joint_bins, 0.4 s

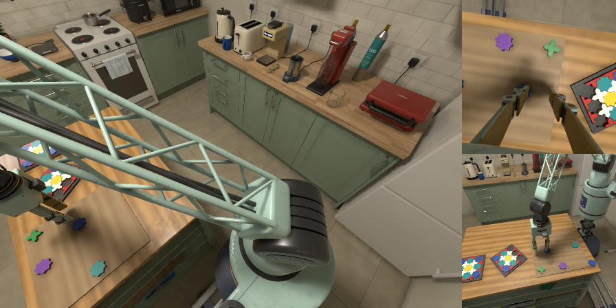R joints -38 52 98 0 29 -52, 680 503 75, 2 1 -100, 100 -1 2, 60. Torso joints 262. Base. Camera 33 161 821, 43 -40 -81, -68 -73 0

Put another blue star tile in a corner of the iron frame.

123 125 147 127 113 143 87 128 128 128 128
